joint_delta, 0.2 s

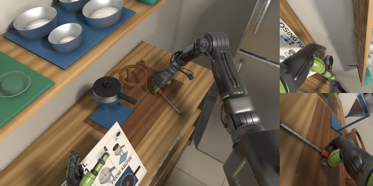R joints -10 114 -72 78 42 51 33, 217 -668 28, 9 -15 -98, 87 49 0, 23, tips 15 20 124, 15 73 125, 6 44 74, -10 40 66, -21 39 60. L joints 69 7 -39 73 -89 55 -100, 560 -138 384, -35 -93 11, -83 36 44, 96, tips 15 12 123, 21 -106 124, 4 -106 125, -13 -107 122, -28 -104 102. Torso joints 423. Base. Camera 482 218 1060, -11 -65 -76, -99 14 3

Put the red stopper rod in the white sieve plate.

R500495501498500497497501t500500500i500500500m499500500r499500499l500499500 Lt500500500
